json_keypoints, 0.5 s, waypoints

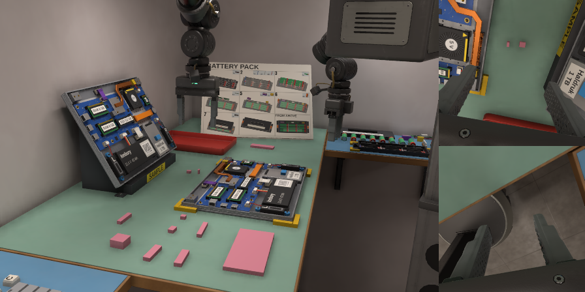R 267 -323 898, 0 0 -100, 5 -100 0, 50. L 527 52 968, 0 0 -100, 95 32 0, 80. Base. Camera -176 976 1222, 54 -80 -27, -82 -57 3
{"right": {"points": [267.3, -323.4, 1018.0, 265.7, -288.3, 898.1, 269.1, -358.1, 898.0]}, "left": {"points": [527.2, 51.4, 1087.9, 574.2, 68.0, 967.8, 479.1, 35.8, 968.1]}, "base": [0.0, 0.0, 0.000]}

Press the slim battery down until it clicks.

{"right": {"points": [267.1, -323.4, 1017.7, 265.6, -288.2, 897.8, 269.0, -358.1, 897.6]}, "left": {"points": [542.5, 50.1, 1093.3, 590.0, 66.6, 973.4, 495.0, 34.4, 973.2]}}
